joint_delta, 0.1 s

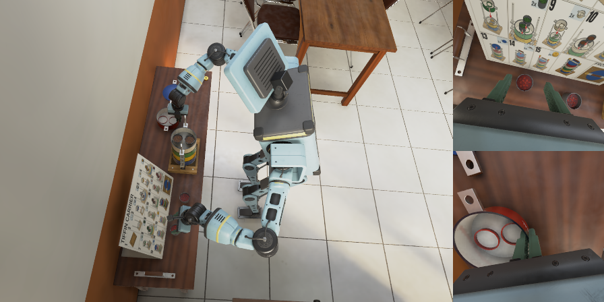R joints 110 27 -115 79 92 -63 -39, 556 -183 28, 0 1 -100, -100 0 0, 4. L joints 104 83 -96 111 66 -52 -143, 496 461 125, 46 0 -89, 0 -100 0, 67. Torso joints 433. Base. Camera 383 841 1586, -7 -47 -88, -99 -4 10

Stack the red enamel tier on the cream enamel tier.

R500500500500500500500496 B500500500
